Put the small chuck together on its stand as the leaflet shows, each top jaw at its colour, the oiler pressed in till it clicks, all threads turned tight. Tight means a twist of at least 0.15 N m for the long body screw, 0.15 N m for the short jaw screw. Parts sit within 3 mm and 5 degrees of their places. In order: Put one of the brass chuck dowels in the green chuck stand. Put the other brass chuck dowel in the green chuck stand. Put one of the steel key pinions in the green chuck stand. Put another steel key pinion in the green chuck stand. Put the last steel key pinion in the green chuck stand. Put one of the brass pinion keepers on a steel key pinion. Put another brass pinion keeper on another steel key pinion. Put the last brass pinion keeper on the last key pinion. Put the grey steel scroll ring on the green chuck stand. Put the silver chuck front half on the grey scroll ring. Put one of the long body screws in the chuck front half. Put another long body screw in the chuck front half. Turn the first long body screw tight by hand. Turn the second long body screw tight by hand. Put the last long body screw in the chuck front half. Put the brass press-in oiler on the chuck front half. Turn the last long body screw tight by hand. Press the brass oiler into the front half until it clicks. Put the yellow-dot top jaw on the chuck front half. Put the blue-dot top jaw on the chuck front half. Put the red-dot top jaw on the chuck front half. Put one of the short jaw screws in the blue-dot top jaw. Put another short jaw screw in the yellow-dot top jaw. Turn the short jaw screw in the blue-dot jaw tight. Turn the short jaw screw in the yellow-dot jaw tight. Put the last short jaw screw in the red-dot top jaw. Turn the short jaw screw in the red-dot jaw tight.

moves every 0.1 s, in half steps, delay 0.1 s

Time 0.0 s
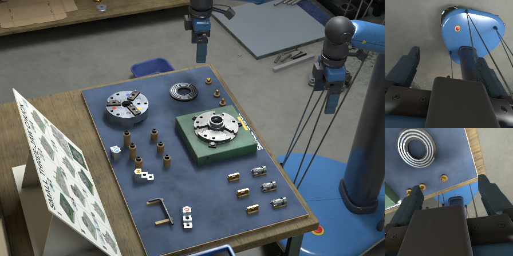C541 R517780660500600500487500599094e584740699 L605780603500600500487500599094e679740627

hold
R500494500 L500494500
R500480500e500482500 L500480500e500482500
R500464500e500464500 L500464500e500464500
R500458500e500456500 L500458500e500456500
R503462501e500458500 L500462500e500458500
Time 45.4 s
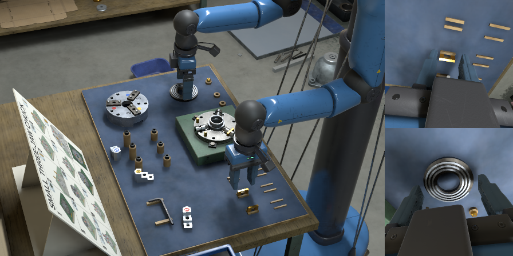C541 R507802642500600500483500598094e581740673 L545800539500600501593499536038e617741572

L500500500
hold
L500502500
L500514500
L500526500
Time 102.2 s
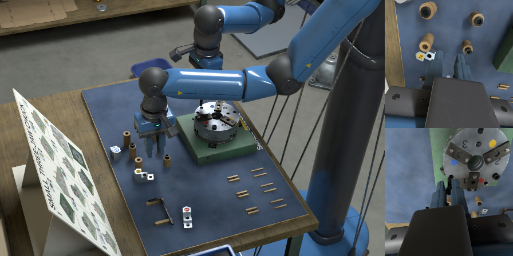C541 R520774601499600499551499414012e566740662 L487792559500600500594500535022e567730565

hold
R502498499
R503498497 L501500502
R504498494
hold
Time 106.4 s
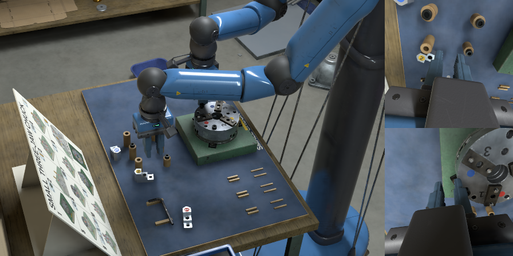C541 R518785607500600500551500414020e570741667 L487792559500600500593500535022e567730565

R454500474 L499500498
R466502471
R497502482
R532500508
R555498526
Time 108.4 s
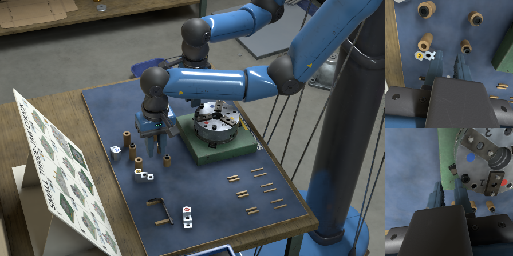C541 R512785603500600500551500414020e565740661 L487792559500600500593500536022e567730565

R556498528
R551498533
R516498517
R475498493
R451500473
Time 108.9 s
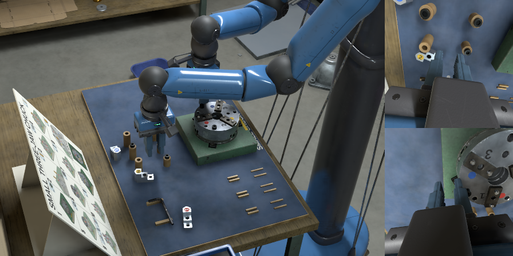C541 R518785607500600500551500414020e570741667 L487792559500600500593500536022e567730565

R464502472
R495502483
R534498507
R555498526
R547498528
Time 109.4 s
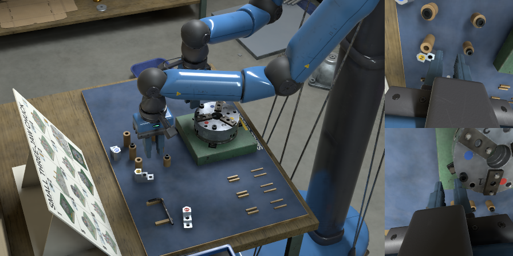C541 R513785603499600500550500414018e566741663 L486792559501600500593499535022e567730565

R513498514
R473498492
R450502474
R465502474
R497500484
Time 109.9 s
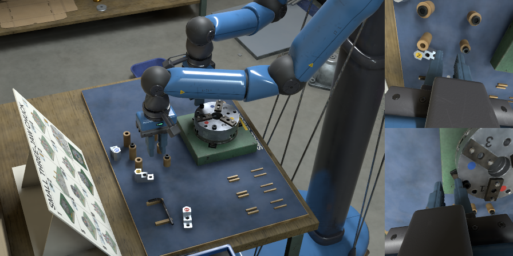C541 R514785604500600500551500414020e566740663 L488792559500600500593500536022e567730565

R534498507
R556498528
R550498531
R513498516
R478500494
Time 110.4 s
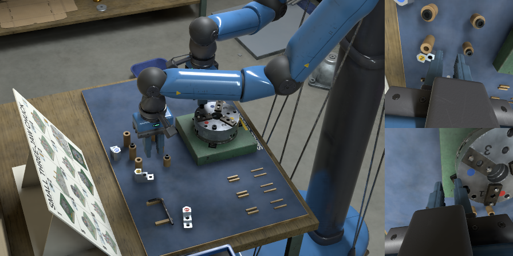C541 R517785606500600500551500414020e570741667 L486792559501600500593499535022e567730565

R458502479
R470500476
R500500485
R530500504
R547498519
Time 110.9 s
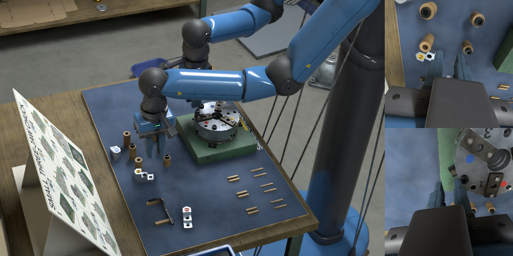C541 R513785603500600500551500414019e566740662 L487792559500600500593500535022e567730565

R538498523
R510498513
R479500496
R463502481
R478500475
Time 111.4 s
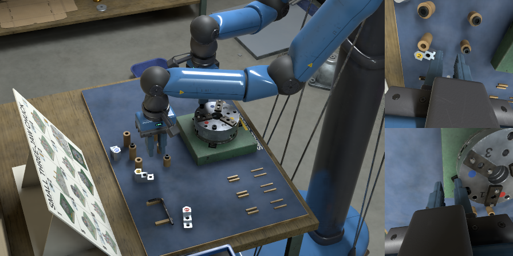C541 R517785607500600500551500414020e569741665 L488791559500600500593500536022e567730565

R504500479
R517500488
R522500495
R528500499
R534500503
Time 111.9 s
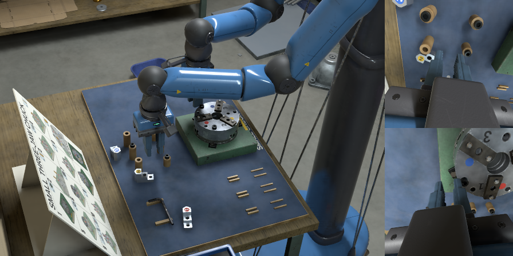C541 R514785604499600500550501414018e567741663 L487792560501600500594500535022e567730565

R533500501
hold
hold
hold
R526500495499496494483
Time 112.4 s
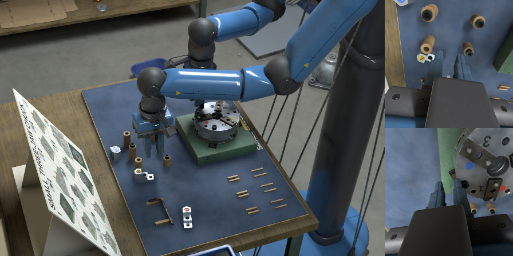C541 R515785605497600500549501413017e568741665 L486792559501600500593499536022e567730565

hold
hold
hold
hold
hold
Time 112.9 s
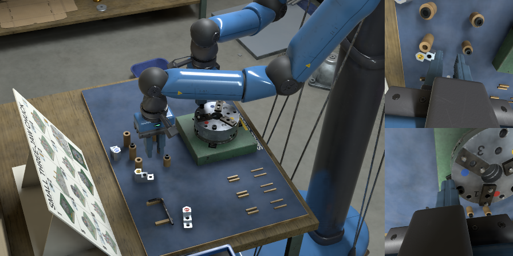C541 R519785604500600500551500414000e569741665 L487792559500600500593500536022e567730565

R497498499
R482490493
R471480484500498500500
R497486477500484500500
R525496476500474500500
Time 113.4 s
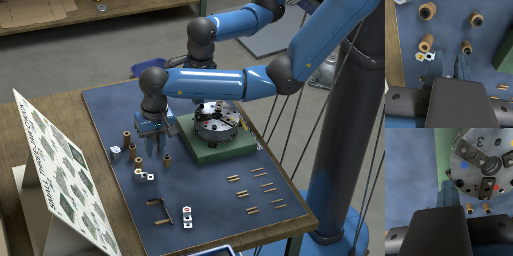C541 R516784603500600500551500414000e566740662 L487792559500600500593500536022e567730565

R522506486500480500500
R507512497
R501522502
R501532502500504500500
R501536502502516499500
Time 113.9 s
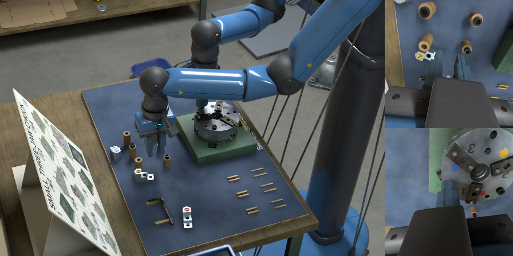C541 R519783599500600500563500422000e566740661 L488792559500600500593500536022e567730565

R501536502501530497500
R501536502501536497500
R501536502501538497500
R501536502501538497500
R501536502501538497500
